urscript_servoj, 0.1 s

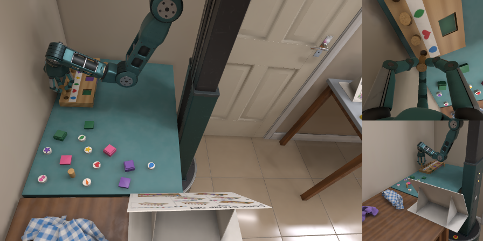R joints -4 16 100 -32 -91 -133, 502 -30 99, 0 0 -100, -63 78 0, 17, tips 0 -18 151, 13 7 151, -15 9 151. Torso joints 709. Base. Camera 129 788 919, -16 -62 -77, -99 5 16
servoj([-0.0678, 0.2831, 1.7462, -0.5560, -1.5823, -2.3188])
rq_move(226)
set_thumb([0.000, -0.018, 0.151])
set_index([0.013, 0.007, 0.151])
set_middle([-0.015, 0.009, 0.151])
set_torso([0.709])
set_base([0.000, 0.000, 0.0000])

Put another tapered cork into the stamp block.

servoj([-0.0689, 0.2812, 1.7406, -0.5577, -1.5759, -2.3146])
rq_move(251)
set_thumb([0.000, -0.010, 0.147])
set_index([0.001, 0.001, 0.144])
set_middle([-0.003, 0.002, 0.145])
set_base([0.000, 0.000, 0.0005])
